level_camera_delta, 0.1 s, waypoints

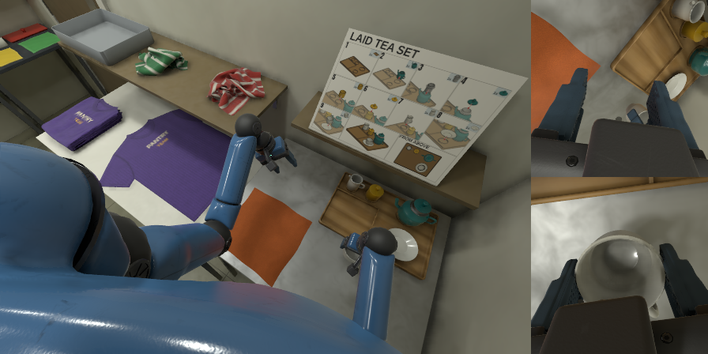R 317 793 200, 7 99 15, 87 1 -48, 73. L 70 627 451, 53 85 2, 85 -53 4, 59. Base. Head 19 57. Camera 883, 0 84 54, 100 0 0

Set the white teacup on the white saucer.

R531498507500481499487 L500500500501500499500 B500500500 E499500
